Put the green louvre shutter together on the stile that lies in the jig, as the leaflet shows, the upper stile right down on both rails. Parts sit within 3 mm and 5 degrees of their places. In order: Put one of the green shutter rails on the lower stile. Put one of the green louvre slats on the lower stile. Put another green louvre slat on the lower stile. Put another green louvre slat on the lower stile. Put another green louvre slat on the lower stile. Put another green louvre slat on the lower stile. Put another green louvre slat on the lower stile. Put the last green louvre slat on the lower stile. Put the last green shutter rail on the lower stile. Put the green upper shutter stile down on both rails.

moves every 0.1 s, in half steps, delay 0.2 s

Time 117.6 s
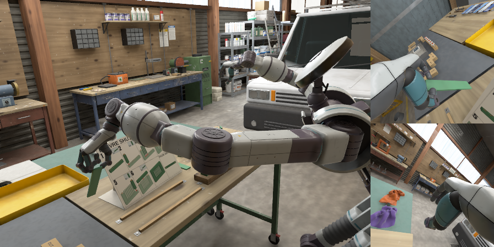C517 R565568726474587543454450574057t522519653i529596655m506597655e696584682 L404615490499600499575502566018t524469634i526417636m509444579e513578435

L509404512498504499500e502456518
L510394514498504499500e502450524
L510390514498506499500e503444527
L511388517498506499500
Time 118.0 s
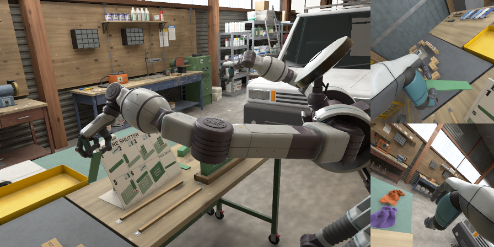C517 R565569726474587543454450574057t522519653i529596655m506597655e696584682 L406596493499600498577502564018t524469634i526417636m509444579e513569438

L511394517499506497500
L515402524497510497500
L525420536494516498500
L538440554492520497500e508462520
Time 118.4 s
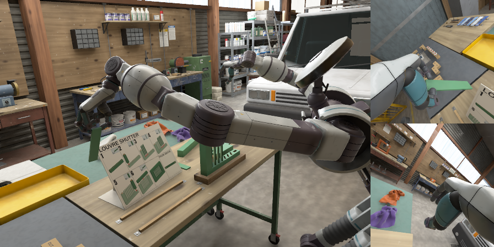C517 R565568726474587543454450574057t522519653i529596655m506597655e696584682 L409573497501600497581501559018t524469634i526417636m509444579e514558445

L550462569491526495500e507472515
L560478583489532494500e504482514
L567492587487536493500i501509496e503490510
L570492590489536494500t500492497i501510496e502488513
